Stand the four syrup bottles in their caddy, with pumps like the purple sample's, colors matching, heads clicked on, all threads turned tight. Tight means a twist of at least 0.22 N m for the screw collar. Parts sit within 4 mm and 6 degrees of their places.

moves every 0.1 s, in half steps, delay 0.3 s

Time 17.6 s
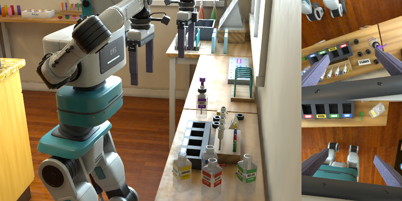C524 R489629587500600500463500407128e457575520 L534629661500600500537500593128e498564727

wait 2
L501498504500498500500
L504498512499496498500
L507496520496492498500
L509496526496488498500e483508520
L511494532496486498500e478508524
L511494537494486499500e477514530
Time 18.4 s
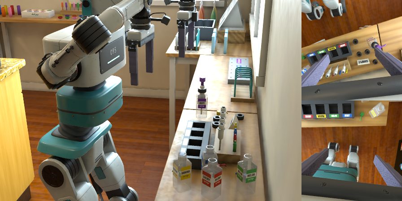C524 R489629587500600500463500407128e457575520 L534629663501600499535500594128e497565728

L513496543493484498500e477520535
L511500547492480499500e475526539
L509502548490480500500e473532541
L506506548490480500500e474540542
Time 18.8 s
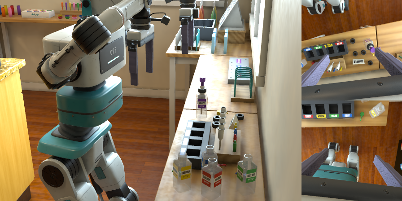C524 R489629587500600500463500407128e457575520 L536628669502600496526504597128e493568734

L505510546488480501500e474546542
L504516542485480504500e477550540
L503522538485482504500e483556538
L500528530485486506500e489564536
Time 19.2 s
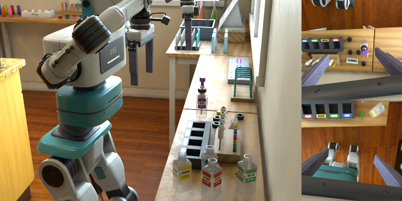C524 R489630587500600500463500407128e457575520 L538628681504599487509513599128e487575743

L499532518483488508500e496566528
L499536506484490509500e504568522
L499538496486496508500e512568516
L498538484486500508500e522570509
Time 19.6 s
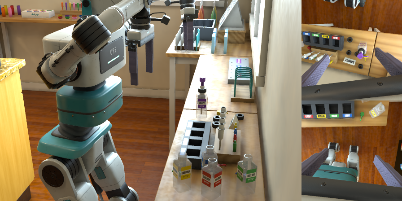C524 R489629587500600500463500407128e457575520 L539634688502597474496526597128e484589752

L498538474487502510500e531568501
L497536462490506510500e542566496
L497532452493510508500
L496528445495514506500e554552479
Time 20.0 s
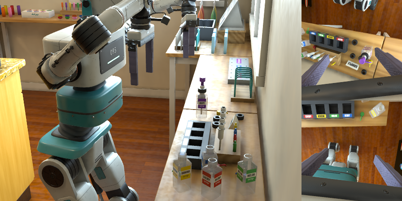C524 R489629587500600500463500407128e457575520 L539642686497593463492537593128e486604756

Re500496500 L497524442498516504500e557540472
L495518441501518502500e560526467
L494512439504518499500e561516461
L494508442507518500500e560506457
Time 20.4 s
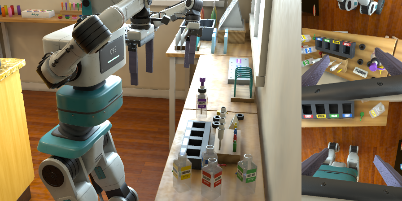C524 R489629587500600500463500407128e457574520 L538648677489590459496541591128e496617753

L493504448510518497500e554494459
L495504454512518493500e550484457
L495502456514518492500e547480457
Re500502500 L497500462514516489500e540474457
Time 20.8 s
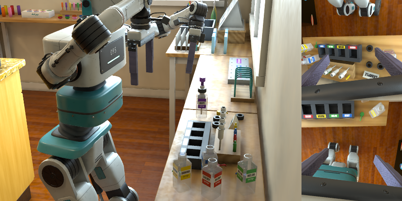C524 R489629587500600500463500407128e457575520 L537651664483592464508538592128e510621744

L497498470516514488500e534470459
L500496477516512488500e528466464
L501494482514510489500e523466465
L502494486514508489500e519466468
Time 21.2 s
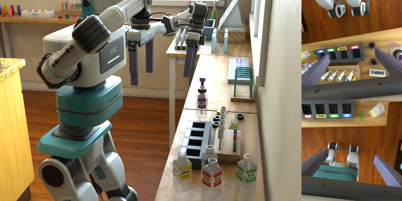C524 R489630587500600500463500407128e457574520 L536652654485596476523527594128e520617734

L504496489514508489500e515468471
L504496492513506490500e512472473
L504494495511504492500e509474478
L505494496507504492500
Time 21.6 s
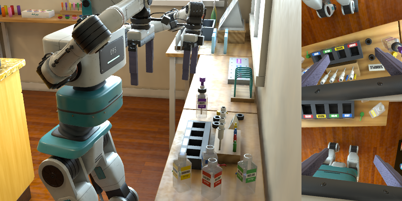C524 R489629587500600500463500407128e457575520 L536651650493599491533511594128e526609726

L503496498505502494500e501482492
hold
L500500500502500499500
hold
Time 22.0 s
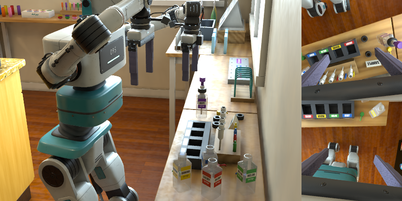C524 R489629587500600500463500407128e457574520 L537649648499600499536502593128e528604721

hold
B502500502
B511500512
B525501529
B540502546
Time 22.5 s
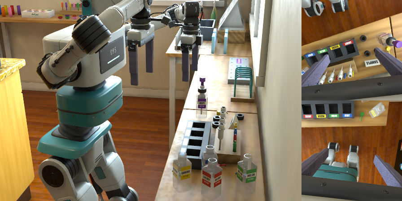C524 R489629587500600500463500407128e457575520 L537649648500600500536500593128e528602720

R508502501 B549502556
L504502502 B551502558
B545502552
B533502538
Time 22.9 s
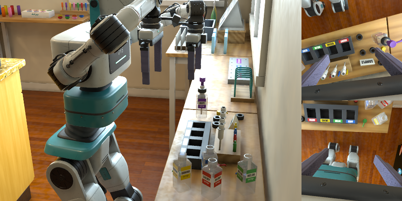C524 R501629589501600500471500404128e475575519 L544649654501600500529500596128e530602725

B516501519
hold
R492498496 L495496496
R496500498
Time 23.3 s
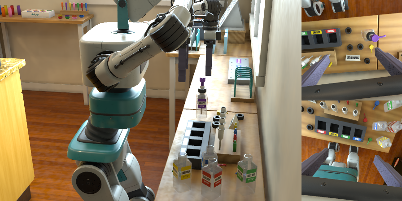C524 R527630595500600500486500401128e511575522 L559650666500600500514500599128e533602734

hold
hold
hold
R498512487500508500500 L508508487500500500460
